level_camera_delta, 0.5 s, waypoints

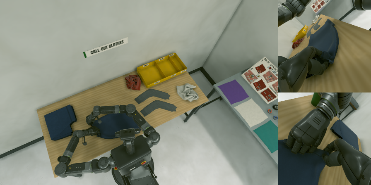R -396 1685 536, 7 100 4, -89 8 -46, 0, tips 16 51 119, 20 60 126, 4 55 125, -13 51 122, -28 53 109. L -351 1719 439, 14 99 8, -88 16 -45, 0, tips 19 -48 119, 22 -63 125, 3 -58 124, -12 -56 122, -28 -58 109. Base. Camera 1736, 3 88 47, 100 -4 0

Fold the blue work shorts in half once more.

R501498501t504523486i499476489m501491495r500500500l500500500 L501498498499500501500t501476486i498523491m501509496r500501500l500502500 B500500500
